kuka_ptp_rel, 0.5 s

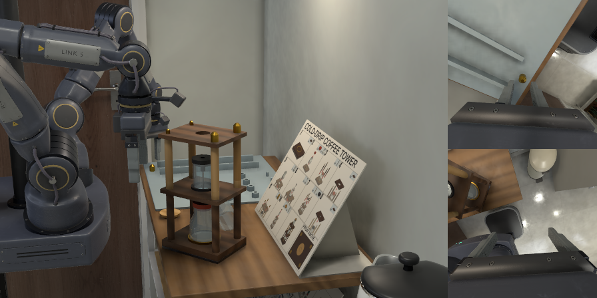R joints -2 -22 -10 119 -24 80 7, 241 -334 293, 0 0 -100, -20 -98 0, 110. L joints 17 31 -38 103 9 36 -122, 330 503 55, 0 0 -100, -92 -40 0, 35. Torso joints 505. Base. Camera 172 -1631 712, 18 94 -28, 98 -19 -1

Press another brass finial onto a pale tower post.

L: PTP_REL {A1 -0.30, A2 -0.06, A3 -0.07, A4 0.21, A5 -0.09, A6 -0.10, A7 0.26}
